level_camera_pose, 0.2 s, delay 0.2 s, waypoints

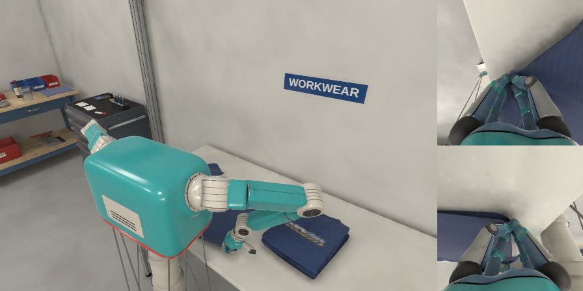R 4 985 830, -31 92 23, -94 -27 -21, 0, tips 0 -2 121, 8 0 128, 0 11 127, -6 0 127. L -465 987 1186, 0 100 1, 8 -1 100, 2, tips 0 8 124, 6 0 127, 0 -7 125, -9 0 124. Base. Camera 1014, -2 48 88, 100 4 0
R501746457469592523406473479000t500500500i500500500m500500500r500500500 L384747547500600501508499600002t500500500i500500500m500500500r500500500 B500500500

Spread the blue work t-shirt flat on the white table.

R499746454468592524406473479000t500521484i457500465m500461466r540500467 L381747543500600501507499600000t500474481i461500467m500534469r536500470
